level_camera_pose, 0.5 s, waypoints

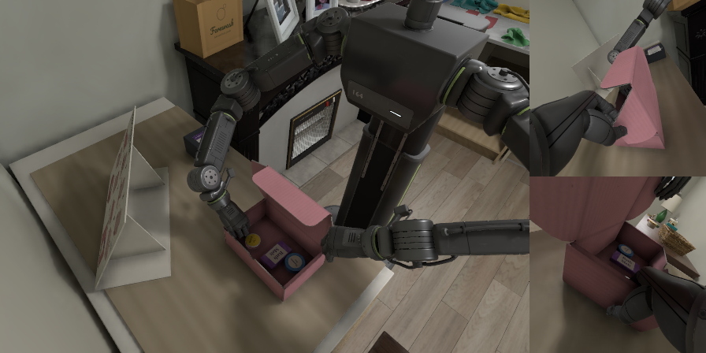R -50 796 530, 14 98 14, 68 0 -73, 4, tips 13 29 105, 14 45 104, 3 46 105, -10 46 103, -24 45 92. L 169 631 374, -6 97 24, 95 12 -27, 0, tips 14 -34 103, 18 -46 105, 4 -42 104, -11 -41 102, -24 -42 92. Base. Camera 824, 1 73 68, 100 -2 0
R488699383514598514568500427004t500500500i500500500m500500500r500500500l500500500 L542658343494597524595512473000t500500500i500500500m500500500r500500500l500500500 B500500500

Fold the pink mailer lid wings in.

R488700383515598514568500426000t504531484i502486494m501493496r501495498l502497499 L537658345490592537579530446000t503474486i499518491m500505498
